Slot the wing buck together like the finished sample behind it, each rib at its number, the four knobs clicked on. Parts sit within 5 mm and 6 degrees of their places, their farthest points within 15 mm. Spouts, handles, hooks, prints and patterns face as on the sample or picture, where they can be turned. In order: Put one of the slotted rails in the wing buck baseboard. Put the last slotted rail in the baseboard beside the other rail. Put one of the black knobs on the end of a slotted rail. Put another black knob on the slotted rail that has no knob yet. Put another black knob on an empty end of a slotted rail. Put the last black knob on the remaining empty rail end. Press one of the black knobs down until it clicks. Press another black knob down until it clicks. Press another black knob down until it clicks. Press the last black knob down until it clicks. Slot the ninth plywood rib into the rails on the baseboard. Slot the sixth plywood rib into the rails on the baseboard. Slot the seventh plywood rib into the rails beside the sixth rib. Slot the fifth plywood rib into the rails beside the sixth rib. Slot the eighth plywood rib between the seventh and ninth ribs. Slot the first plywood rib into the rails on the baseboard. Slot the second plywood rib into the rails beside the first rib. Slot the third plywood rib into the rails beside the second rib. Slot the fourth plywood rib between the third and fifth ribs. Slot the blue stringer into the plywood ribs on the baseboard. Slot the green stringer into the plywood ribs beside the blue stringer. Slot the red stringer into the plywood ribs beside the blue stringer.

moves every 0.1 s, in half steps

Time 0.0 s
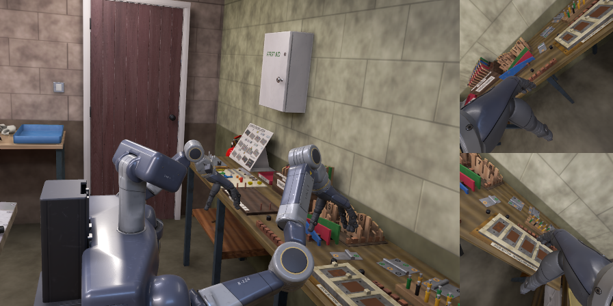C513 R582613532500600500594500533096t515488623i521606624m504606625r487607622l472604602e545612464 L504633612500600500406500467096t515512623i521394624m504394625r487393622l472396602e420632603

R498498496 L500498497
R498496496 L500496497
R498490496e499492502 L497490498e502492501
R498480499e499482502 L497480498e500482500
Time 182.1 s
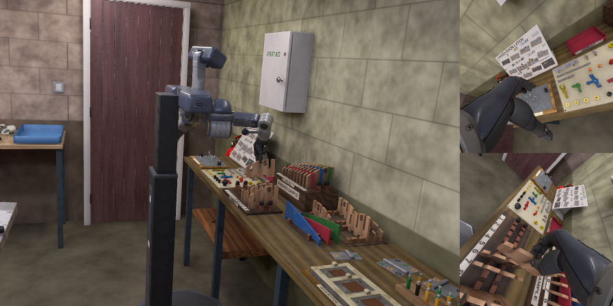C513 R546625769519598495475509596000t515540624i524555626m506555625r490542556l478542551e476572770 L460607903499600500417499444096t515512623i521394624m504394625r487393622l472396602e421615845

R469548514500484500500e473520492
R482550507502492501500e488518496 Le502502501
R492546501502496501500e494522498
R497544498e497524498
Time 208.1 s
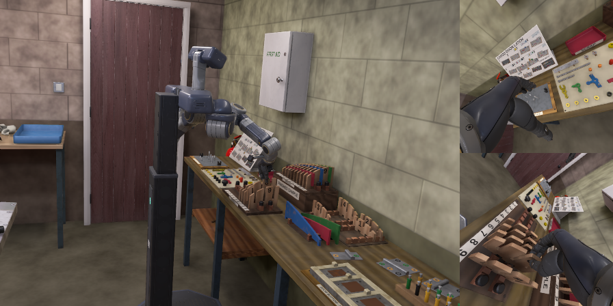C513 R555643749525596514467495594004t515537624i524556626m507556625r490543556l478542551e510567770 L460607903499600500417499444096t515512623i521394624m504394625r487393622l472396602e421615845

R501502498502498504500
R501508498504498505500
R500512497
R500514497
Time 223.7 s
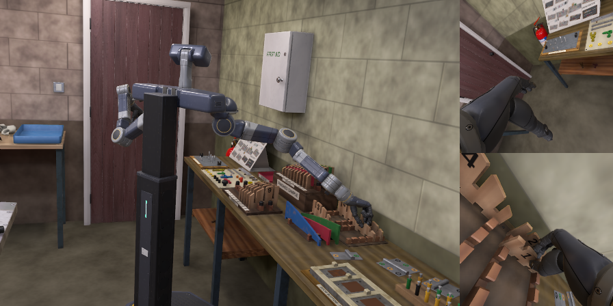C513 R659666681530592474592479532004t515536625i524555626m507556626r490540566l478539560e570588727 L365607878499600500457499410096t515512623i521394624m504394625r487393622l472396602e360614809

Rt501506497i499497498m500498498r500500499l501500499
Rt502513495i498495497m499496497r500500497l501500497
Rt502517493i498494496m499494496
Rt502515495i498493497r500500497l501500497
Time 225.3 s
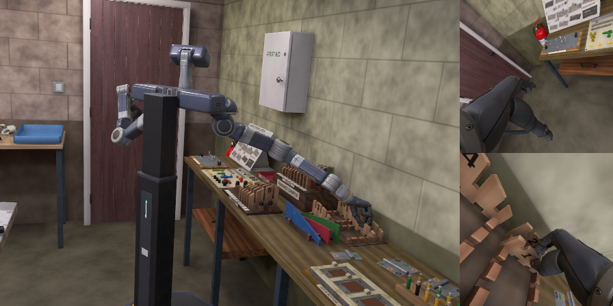C513 R659666681530592474592479532001t515539624i523554626m507555625r490542556l478541551e566602731 L365607878499600500457499410096t515512623i521394624m504394625r487393622l472396602e359615809

Rr500502499l500501500e482538497
R498490499e485530496
R497470498
R488454506500504500500
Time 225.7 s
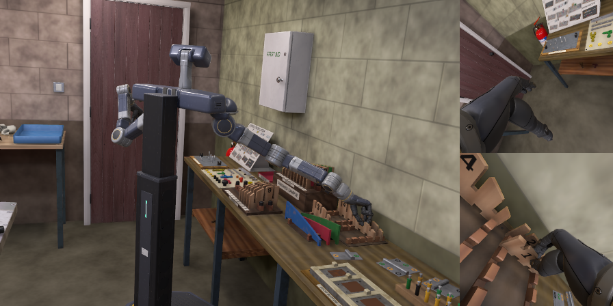C513 R659664681530592474592479533001t515539624i523554626m507555625r490543556l478542551e563608731 L365607878499600500457499410096t515512623i521394624m504394625r487393622l472396602e359615809

R464448528500512500500
R440450550499520502500e465502604
R425460561499524502500e449504612
R419466565500526503500e439500609
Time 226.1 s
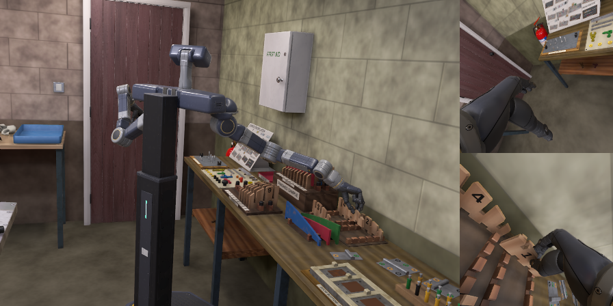C513 R648653690526592470596479521001t515539624i523555626m507555625r490543556l478542551e555608750 L365607878499600500457499410096t515512623i521394624m504394625r487393622l472396602e359615809

R419470562500526503500e432492601
R419472562500528503500e428480596
R419474562499528504500e425470591
R421474563499528504500e422458584
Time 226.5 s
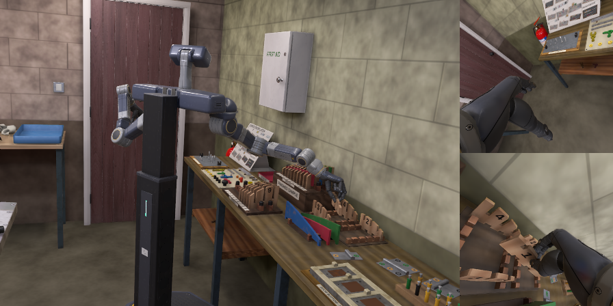C513 R631647705519592466598480501001t515539624i523555626m507555625r490543556l478542551e539605771 L364607878499600500457499410096t515512623i521394624m504394625r487393622l472396602e359615809

R421472566499528504500e417448578
R421474566500526503500e413440570
R421476566500526503500e409440559
R421478566499528504500
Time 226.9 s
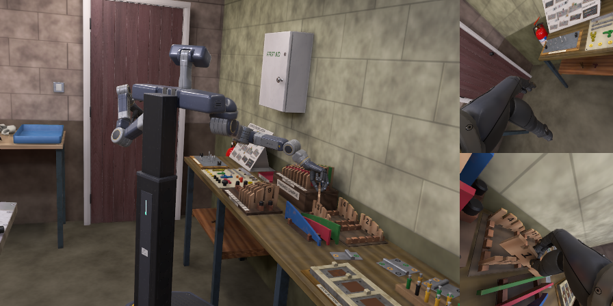C513 R613641719511592463596481481001t515539624i523555626m507555625r490543556l478542551e520594786 L364607878499600500457499410096t515512623i521394624m504394625r487393622l472396602e359615809

R423480567499528504500t501512495
R424480568500528503500
R424480568500528503500
R424482568499528504500
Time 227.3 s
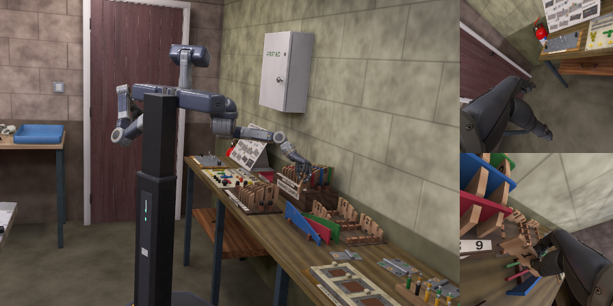C513 R596636735502593462591483462001t515539623i523554626m506555625r490543556l478542551e498593790 L364607878499600500457499410096t515512623i521394624m504394625r487393622l472396602e359615809

R426484569499528504500e425508494
R426486569500528503500e433500493
R426488572500526503500e442498491
R428490573500526503500e452496491
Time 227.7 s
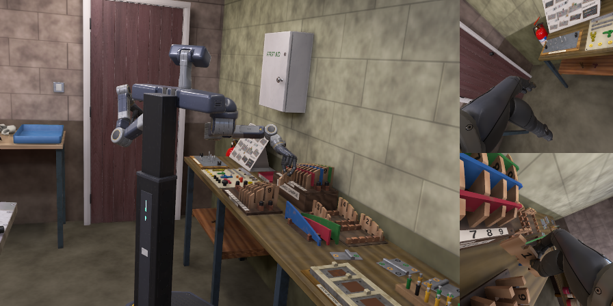C513 R579633751493593463581484444001t515539623i523554625m506555625r490543556l478542551e482594788 L364607878499600500457499410096t515512623i521394624m504394625r487393622l472396602e359615809

R428492573500528503500e462490494
R427494575500528503500e471486496
R430496577502528504500e477484498
R430498577502526504500e488472503
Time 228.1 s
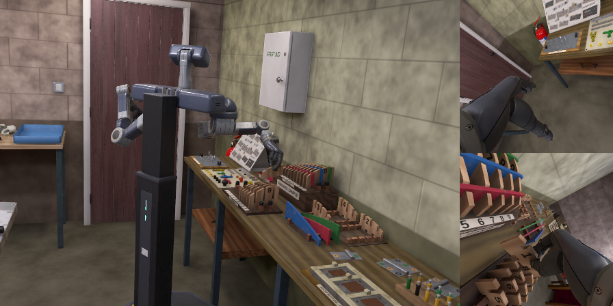C513 R563632768485593467568485428001t515539623i523554625m506555625r490543556l478542551e475592787 L364607878499600500457499410096t515512623i521394624m504394625r487393622l472396602e359615809

R430498577500526503500e491466506
R430498577500528503500e498470506
R430500577502528504500e505476506
R431502576502526504500e506456509
